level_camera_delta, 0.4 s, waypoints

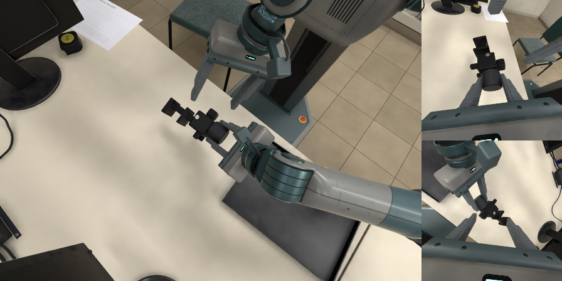R 28 399 252, -32 95 -7, -95 -31 3, 89. L 43 523 217, -40 69 60, 61 -29 74, 51. Camera 633, 4 94 35, 100 -4 0

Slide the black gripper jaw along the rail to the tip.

R549516469500468524501 L552465431529516482490
